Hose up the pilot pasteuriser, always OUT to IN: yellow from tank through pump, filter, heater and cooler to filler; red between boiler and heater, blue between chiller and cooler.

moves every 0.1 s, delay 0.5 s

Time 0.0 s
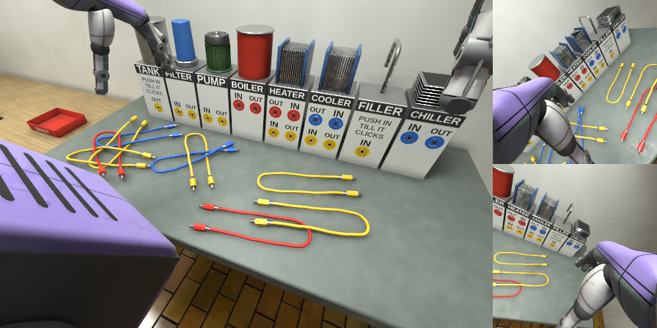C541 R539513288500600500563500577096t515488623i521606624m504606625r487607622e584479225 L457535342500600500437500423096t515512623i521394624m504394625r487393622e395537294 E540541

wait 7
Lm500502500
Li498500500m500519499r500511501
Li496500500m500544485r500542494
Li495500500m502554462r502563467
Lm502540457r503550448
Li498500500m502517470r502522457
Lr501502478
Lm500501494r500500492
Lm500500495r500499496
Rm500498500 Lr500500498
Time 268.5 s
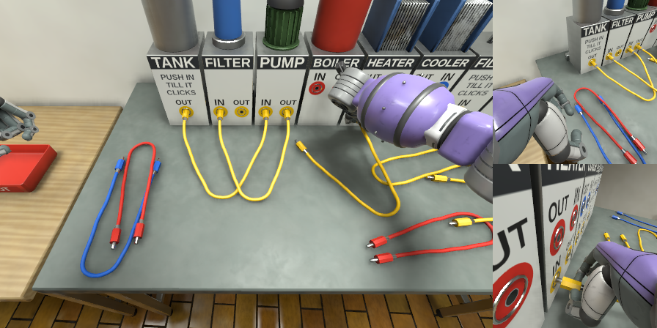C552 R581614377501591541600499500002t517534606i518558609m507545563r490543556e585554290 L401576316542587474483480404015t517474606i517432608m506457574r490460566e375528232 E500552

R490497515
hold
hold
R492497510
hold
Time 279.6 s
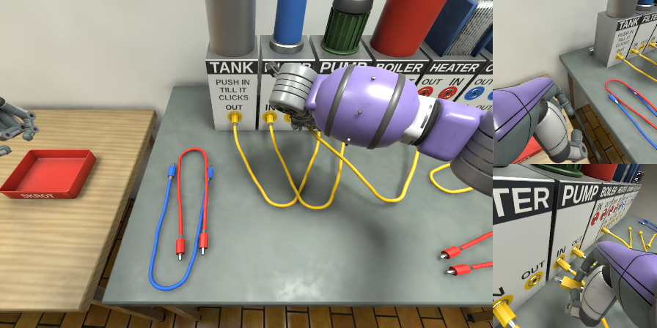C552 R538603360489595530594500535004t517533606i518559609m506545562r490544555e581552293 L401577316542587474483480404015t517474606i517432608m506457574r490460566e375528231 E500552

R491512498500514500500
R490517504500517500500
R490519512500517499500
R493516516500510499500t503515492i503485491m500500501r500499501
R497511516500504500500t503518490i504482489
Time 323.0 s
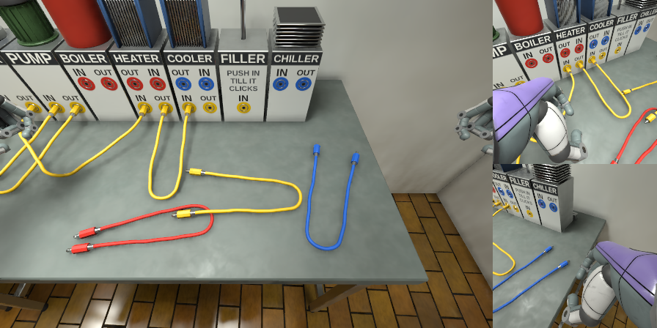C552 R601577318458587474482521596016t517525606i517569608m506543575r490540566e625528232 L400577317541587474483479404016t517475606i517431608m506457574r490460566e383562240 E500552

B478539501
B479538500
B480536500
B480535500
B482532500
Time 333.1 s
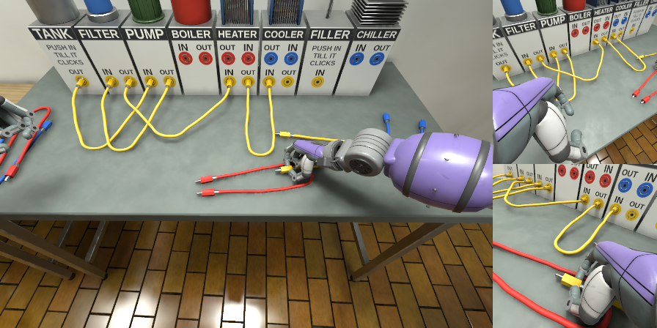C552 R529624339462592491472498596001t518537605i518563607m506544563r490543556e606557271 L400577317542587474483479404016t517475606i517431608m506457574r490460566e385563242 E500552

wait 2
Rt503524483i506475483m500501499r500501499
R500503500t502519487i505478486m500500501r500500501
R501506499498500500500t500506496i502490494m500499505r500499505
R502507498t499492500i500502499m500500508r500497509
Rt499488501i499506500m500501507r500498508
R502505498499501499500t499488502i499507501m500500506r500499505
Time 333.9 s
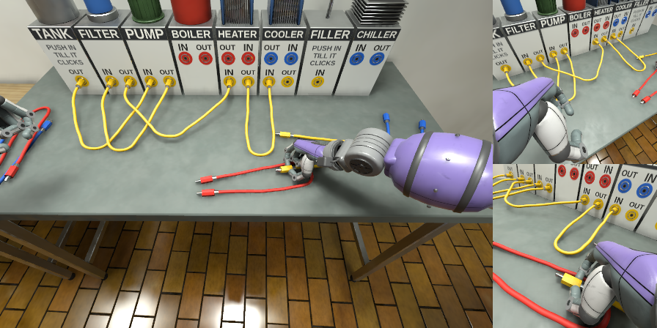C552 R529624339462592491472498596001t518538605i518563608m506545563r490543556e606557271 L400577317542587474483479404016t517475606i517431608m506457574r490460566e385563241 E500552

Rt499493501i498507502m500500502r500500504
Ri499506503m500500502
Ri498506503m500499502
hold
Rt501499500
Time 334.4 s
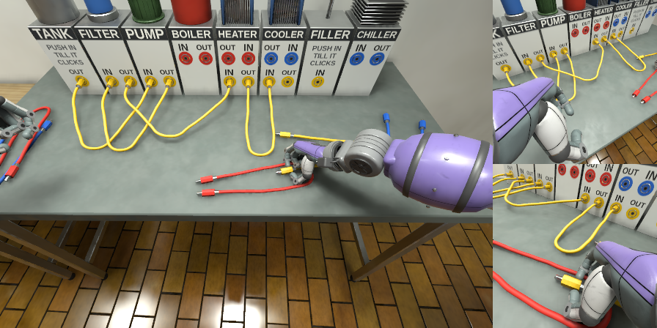C552 R529625338462592490472499596013t517527606i518565606m506545572r490540564e606557271 L400577317542587474483479404016t517475606i517431608m506457574r490460566e385563242 E500552

hold
Rt501500500i500501501
R501504500t500503499i500497499m500500498r500501499
R501503500t500507498i501494498m500500497r500500497
R501499500i501494498m500500497
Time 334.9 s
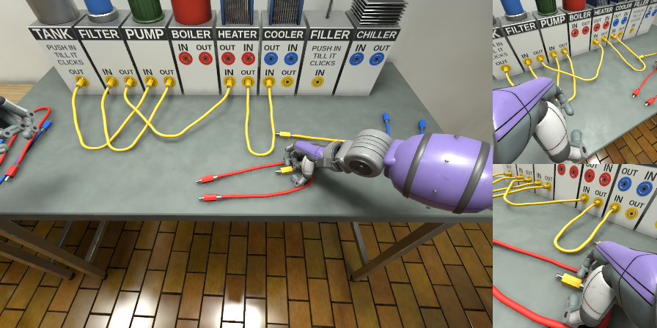C552 R529625338462592491473499596016t517525606i517568607m506543574r490540566e606557271 L400577317542587474483479404016t517475606i517431608m506457574r490460566e385563242 E500552

R501492499t500503500i500496500m500500497r500500497
R510484505497502506500t500495502i499505502m500500502r500500503
R523478515496505514500i499506502m500500502
R523483515497505513500m500500502
R511492508499502507500m500500502
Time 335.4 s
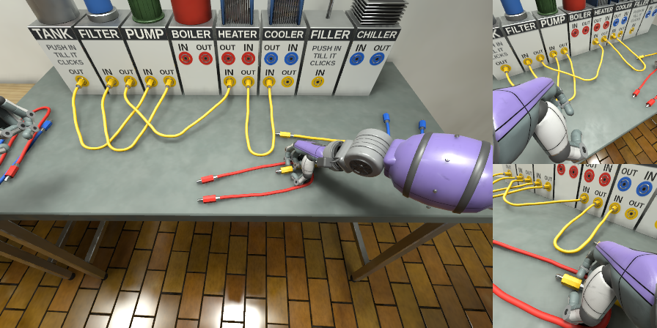C552 R529625338462592490473499596009t517530605i518564606m506543572r490540563e606557271 L400577317542587474483479404016t517475606i517431608m506457574r490460566e385563241 E500552

hold
hold
hold
hold
hold
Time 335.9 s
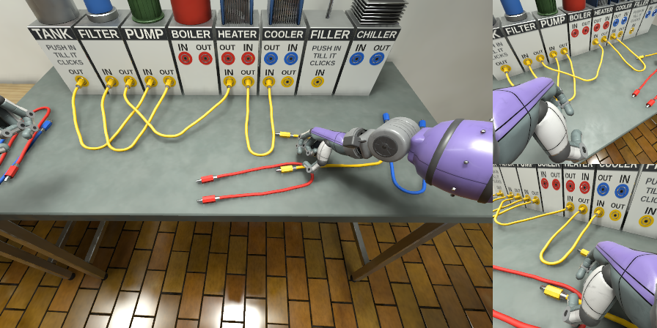C552 R536617343448585488478500598015t517525606i517569608m506543573r490540566e610552269 L400577317542587474483479404016t517475606i517431608m506457574r490460566e385563241 E500552

R499501499
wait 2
R502489500
R506478500500501499500
R517469500501502497500
R530469500501503495500
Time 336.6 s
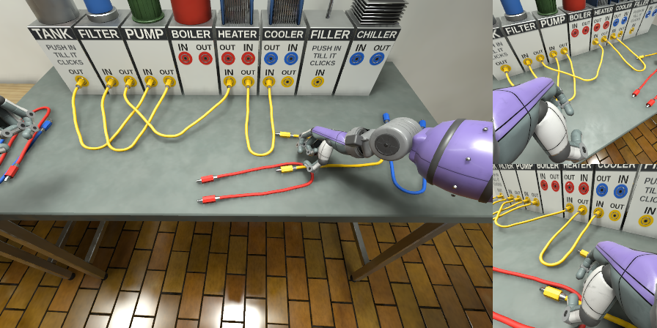C552 R536617343448585488478500598015t517525606i517569608m506543574r490540566e610552269 L400577317542587474483479404016t517475606i517431608m506457574r490460566e385563241 E500552

R541483500501503492500
R545502500501504491500
R537518500501504492500
R525527500501503493500
R511528499
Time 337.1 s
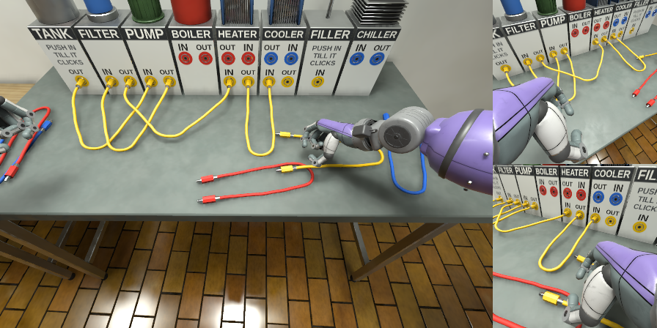C552 R541607343451586490480500598016t517525607i517569608m506543574r490540566e615546265 L400577317542587474483479404016t517475606i517431608m506457574r490460566e385563241 E500552

R501522500
R498513500
hold
hold
hold
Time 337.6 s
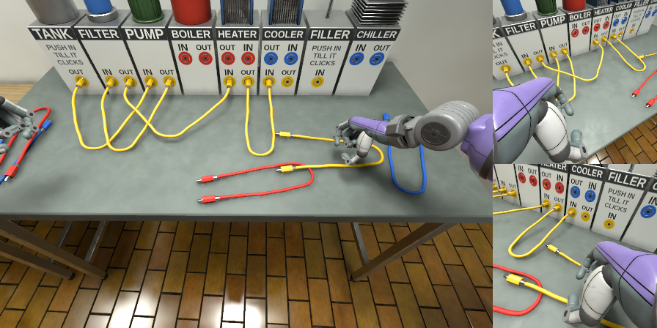C552 R560613343463593495486500599016t517525607i517569608m506543574r490540566e617546260 L400577317542587474483479404016t517475606i517431608m506457574r490460566e385563241 E500552

hold
hold
R500499500
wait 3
R486510501500495500500
R474520501500490500500
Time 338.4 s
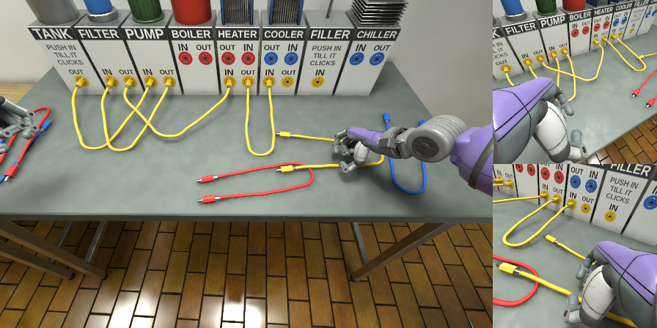C552 R559617343463593495486500599016t517525607i517569608m506543574r490540566e617547261 L400577317542587474483479404016t517475606i517431608m506457574r490460566e385563241 E500552

R478520500500492500500
R491513500
R498509499e497501504
R499507499
hold
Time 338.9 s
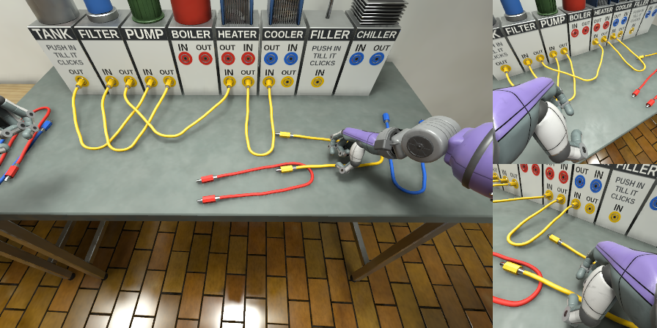C552 R554621343463593492479500598016t517525607i517569608m506543574r490540566e614550264 L400577317542587474483479404016t517475606i517431608m506457574r490460566e385563242 E500552

R500502500
hold
hold
Rt500505500i500495500
hold
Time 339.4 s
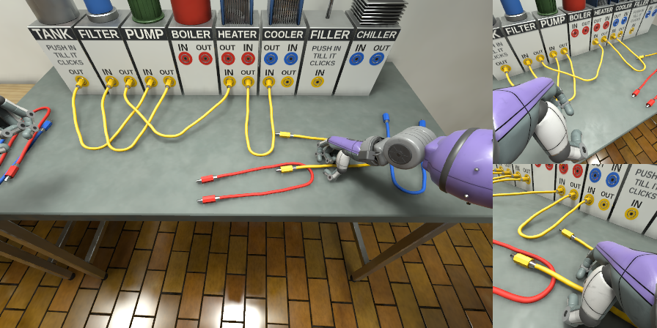C552 R551626343463593491476500597016t517525606i517569608m506543574r490540566e612552266 L400577317542587474483479404016t517475606i517431608m506457574r490460566e385563242 E500552

Ri500495500
Ri501495500
Ri501495500
Rt500502500i501495500
Rt500503500i500495500
Rt500504500i500495500
Ri500495500
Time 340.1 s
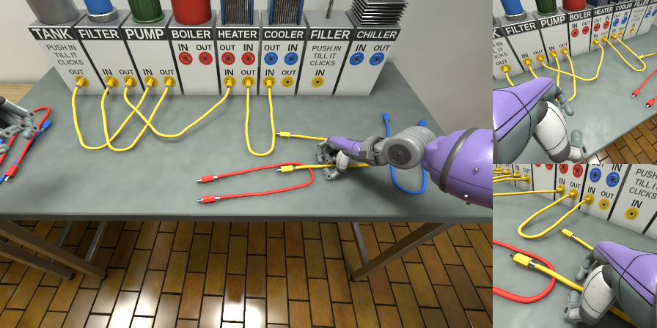C552 R551626343463593491477500597008t518530606i518563608m506543574r490540566e612552266 L400577317542587474483479404016t517475606i517431608m506457574r490460566e385563242 E500552

Rt500504500i501496500
Ri501495500
Rt500502500
Rt501510495i502490494m500500499r500500499
Rt502521488i504481486m500500497r500500497
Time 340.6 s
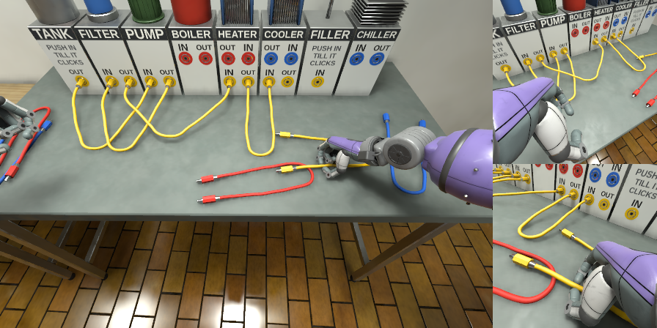C552 R551626343463593491477500597001t518534606i519556608m506543574r490540566e612552266 L400577317542587474483479404016t517475606i517431608m506457574r490460566e385563242 E500552

Rt503528480i504475478
Rt503527481i502476479m500500497r500500497
Rt503526482m500500497r500500497
Rm500500497r500500497
Rm500500497r500500497
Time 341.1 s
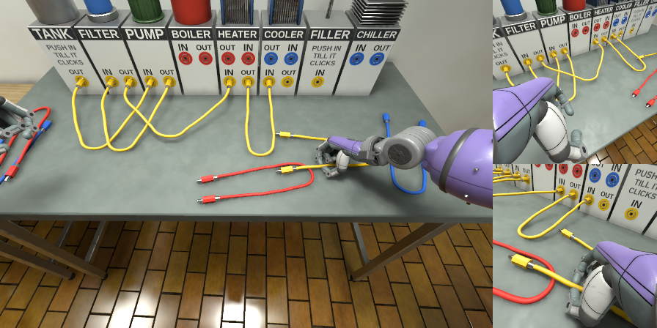C552 R551626343463593491477500597000t519535606i522554608m506543573r490540565e612552266 L400577317542587474483479404016t517475606i517431608m506457574r490460566e385563241 E500552

Rm500500497r500500497
Ri506475480m500500497
R501498500m500500497r500501498
R501491500m500500497
R501482502500502500500m500501498
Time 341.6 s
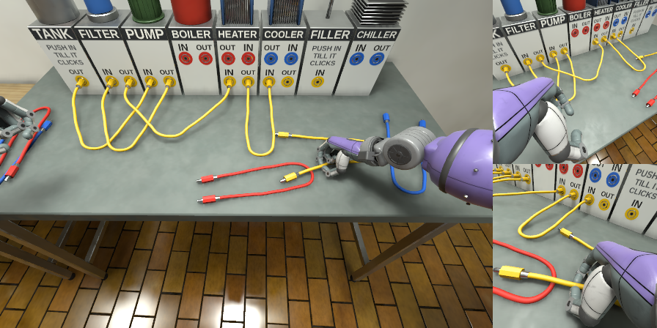C552 R551626343463593492476500597000t518536605i519554608m506543568r490540560e612552266 L400577317542587474483479404016t517475606i517431608m506457574r490460566e385563242 E500552

R503475505500505500500t503523485i505478483m500501498r500501499
R509477511500511500500t502519489i504481487m500501498r500501498
R515487520500517500500t502516492i504484490m500501498
R518500523500517500500i503484490r499501499
R515511520500513500500t501515492i503485490r499502499
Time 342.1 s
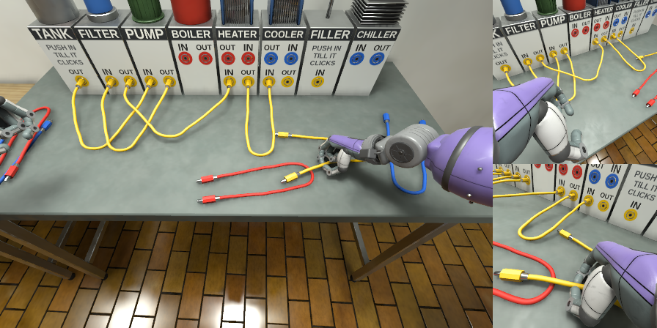C552 R551622343463593492478500597000t518536606i519554608m506544564r490541557e613550265 L400577317542587474483479404016t517475606i517431608m506457574r490460566e385563241 E500552

R511516514500509500500t501514493i503486491m500500501r500501500
R505517507
R502512502
R500506500
hold
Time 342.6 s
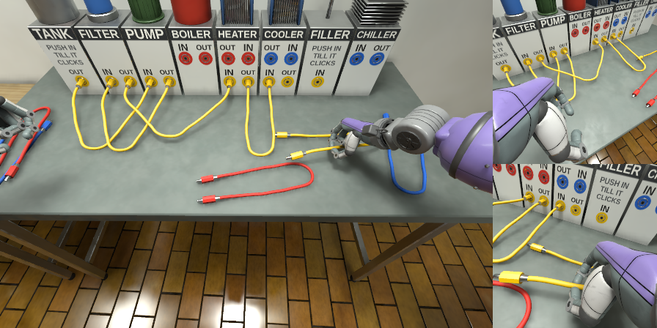C552 R559618353463593501502500600000t518536606i519554609m506545561r490543555e612550266 L400577317542587474483479404016t517475606i517431608m506457574r490460566e385563241 E500552

hold
R500500500500501500500
Ri503487491
Rt501507496i502494495m500499503r500499503
Rt500497499i500506498m500500505r500499506
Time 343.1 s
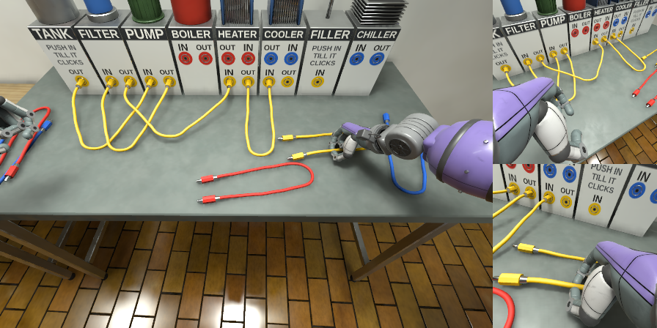C552 R560623355463593502506500600000t518536606i519554609m506545562r490543555e611553267 L400577317542587474483479404016t517475606i517431608m506457574r490460566e385563241 E500552

Rt499490501i498514499m500499510r500498508
Rt499489502i497514499m500499509
Rr500499505
Rt500498499i499503500r500499503
Rt500500499i500500501
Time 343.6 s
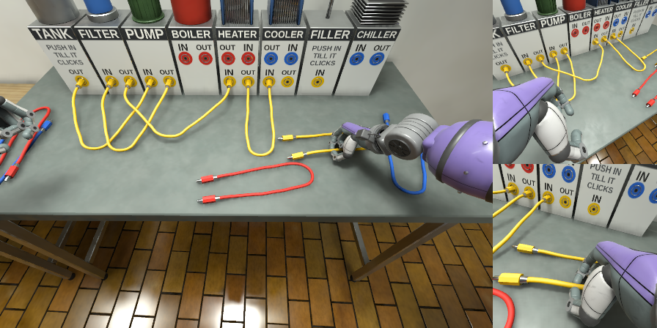C552 R560623355463593503507500600000t518535606i520556608m506544565r490542558e611553267 L400577317542587474483479404016t517475606i517431608m506457574r490460566e385563241 E500552

hold
hold
hold
R500499500
R500498500
R500496500
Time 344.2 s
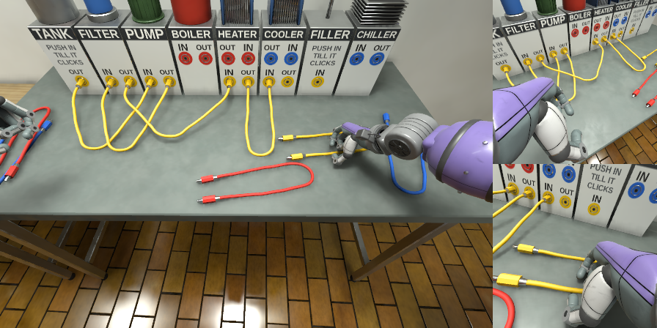C552 R560623355463593503507500600016t517525606i517569608m506543574r490540566e611553267 L400577317542587474483479404016t517475606i517431608m506457574r490460566e385563241 E500552

R500491500
R500483500
R497477500500499501500
R485478502500499506500e501491503
R474484504501500510500
R471496504501500511500
R475504503500499510500
